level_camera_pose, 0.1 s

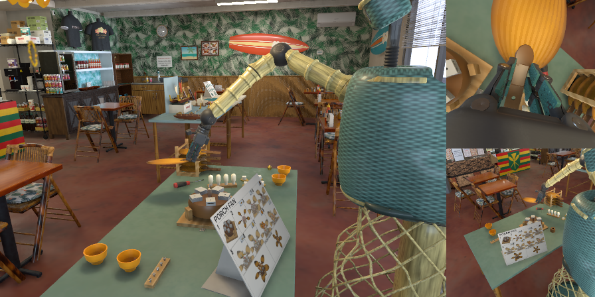R -176 505 1622, -42 91 2, -10 -7 99, 27. Base. Camera 1491, -1 27 96, 100 2 0
R456626656458591502490493599027 B500500500

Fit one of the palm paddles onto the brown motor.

R453628640457590498484495599000
